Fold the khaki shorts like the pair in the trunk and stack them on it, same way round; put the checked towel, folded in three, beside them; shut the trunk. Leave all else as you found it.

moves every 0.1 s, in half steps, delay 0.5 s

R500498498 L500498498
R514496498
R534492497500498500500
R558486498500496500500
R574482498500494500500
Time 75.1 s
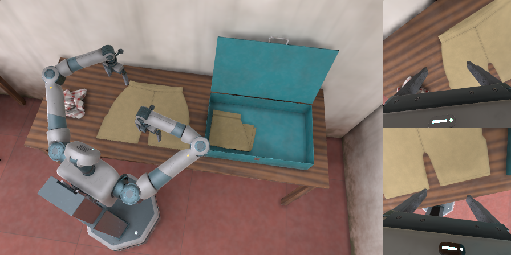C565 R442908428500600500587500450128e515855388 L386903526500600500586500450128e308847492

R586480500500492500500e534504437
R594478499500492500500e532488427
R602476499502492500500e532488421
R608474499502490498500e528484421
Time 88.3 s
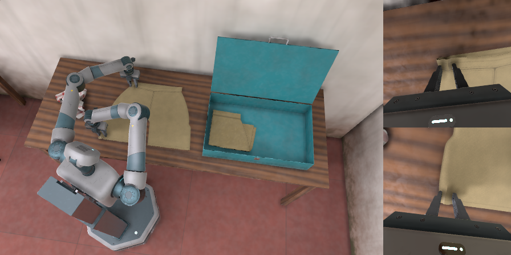C565 R357951447500600500599500485029e433849434 L402951545500600500599500485029e331871498

R508504498500500500494 L506504498500500500496
L506504498
R508504496500500500496 L506504498500500500494
L506504498
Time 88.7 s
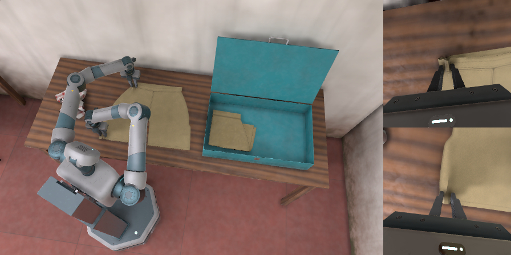C565 R357951447500600500599500485019e434849434 L403951544500600500599500485018e332871498

R508504496500500500494 L506504498500500500497
R508504496498500500494 L506504498
R508506494498500500500 L508504498
hold
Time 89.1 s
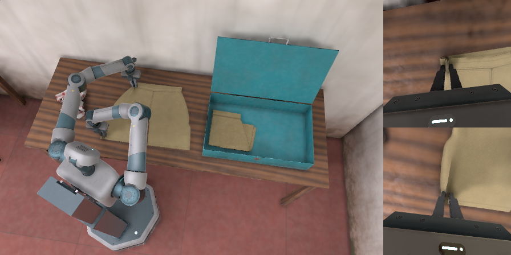C565 R358951447500600501599500485011e435849433 L404951544500600500599500485009e333872498

R506506494
hold
R504506496500500500490 L504504496
hold
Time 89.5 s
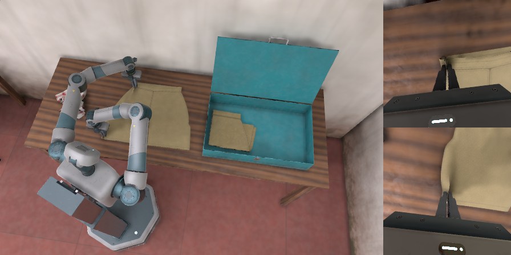C565 R359951447500600501599500485004e436849433 L404951544500600500599500485007e334872498

hold
R504506496498500498500
hold
hold
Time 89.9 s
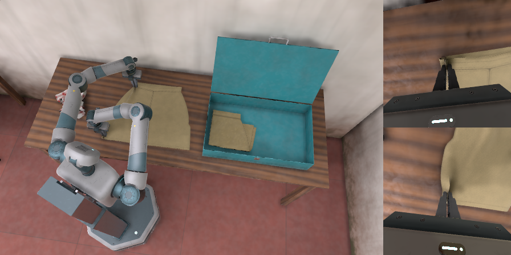C565 R360951447500600501599501485004e437849433 L405951544500600500599500485007e334872498

hold
R504486496 L504492498
R506466496 L504482496
R506448496 L504472496
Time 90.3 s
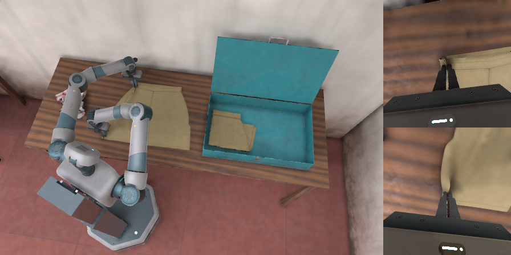C565 R360951447500600501599500485004e437849433 L405951544500600500599500485007e334872498

R506436496 L504464494
R510430494 L506460496e512482498
R514428496 L508458496e512478496
R520424493 L512456498
R526420493 L514456496
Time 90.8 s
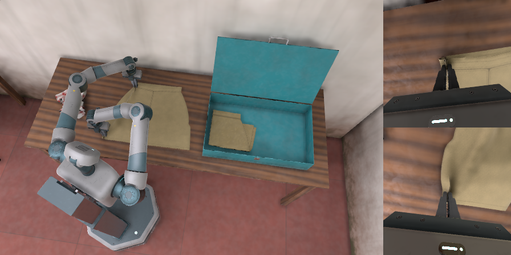C565 R361948447500600500599500485004e438846432 L405950544500600500599500485006e334871498

R532416491e539456473 L516456496
R538416491 L520454493
R546416489 L524454493
R552418487 L528454493
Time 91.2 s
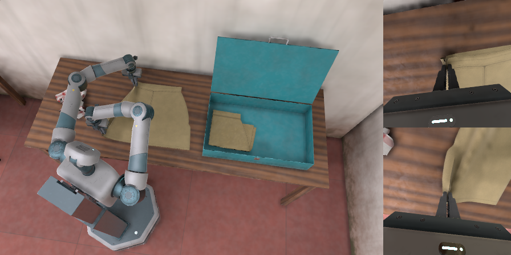C565 R362937446500600500599500485004e441840430 L406943544500600500599500485006e335867498

R560418486 L532456493
R566422486 L534458493
R572424484 L538460491
R576430484 L540462491
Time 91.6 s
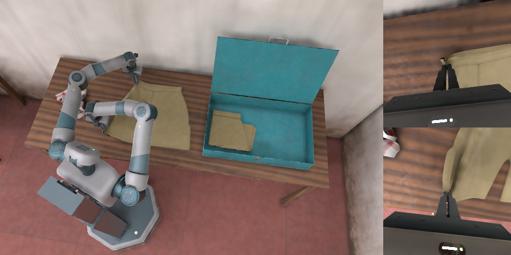C565 R367924446500600500599500485004e448833425 L409936543500600500599500485006e338864497

R580436484e573476452 L542464489
R586442482 L544468489
R588448482 L546472489
R588454482 L546474491
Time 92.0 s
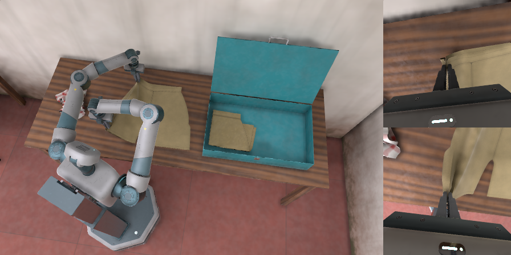C565 R377911444500600500599500485004e459827419 L414930543500600500599500485006e343861495

R588462482 L548478491e565494478
R588468482 L546482491
R584474482 L544486491
R582478484 L542488489
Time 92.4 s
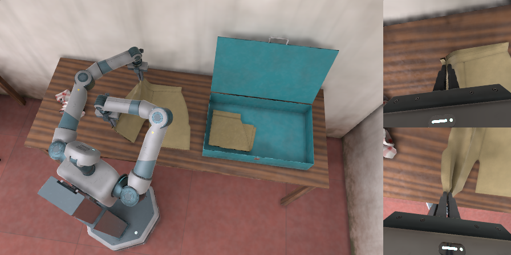C565 R391900442500600500599500485004e471823410 L421924541500600500599500485006e351859493

R576484484 L540490491
R570488486 L536492491
R562492486 L532494491
R554494489 L526496491
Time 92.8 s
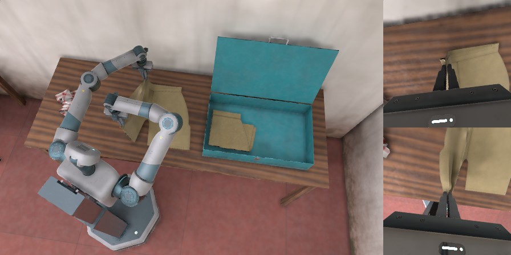C565 R405894440500600500599500485004e483823402 L429921540500600500599500485006e360858490

R536496491 L516498496
R518498494
hold
L498498498
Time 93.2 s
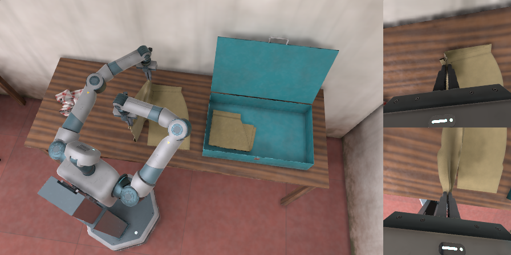C565 R418892438500600500599500485004e493824396 L435920539500600500599500485006e368859487

R498498498
hold
hold
hold
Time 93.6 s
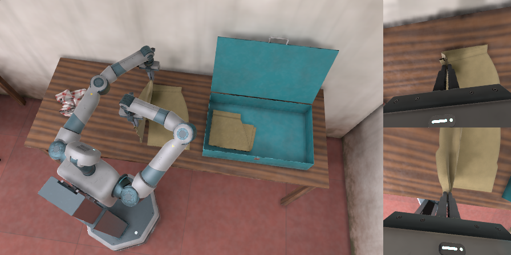C565 R424891437500600500599500485004e496826393 L438920539500600500599500485006e372859486

hold
hold
hold
hold
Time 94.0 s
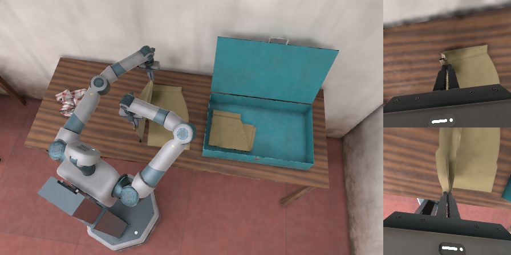C565 R424891437500600500599500485004e496826393 L438920539500600500599500485006e372859485

hold
hold
hold
hold
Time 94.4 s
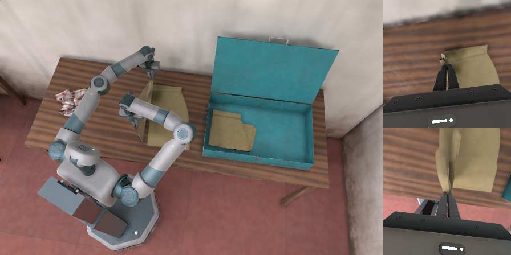C565 R424891437500600500599500485004e496826393 L438920539500600500599500485006e372859485

hold
hold
hold
R498498498 L496498498 B500499500
